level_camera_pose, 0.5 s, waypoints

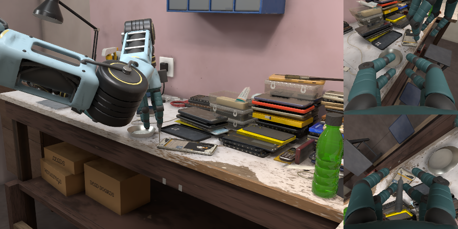R -48 279 935, 13 99 0, -20 3 98, 44, tips 19 -30 131, 19 30 131, -19 11 129, -19 -13 131. L -156 293 1024, 89 42 -16, -17 0 -98, 20, tips 19 18 131, 19 -18 131, -19 -18 131, -19 18 131. Camera 1070, 0 27 96, 100 -1 0
R488570484513599500480503598044t500500500i500500500m500500500r500500500 L461573506589542484483500402020t500500500i500500500m500500500r500500500

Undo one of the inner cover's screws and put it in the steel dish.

R488571484513599500480503598044m500484492r500517492 Lt500500499i500500499m500500499r500501499
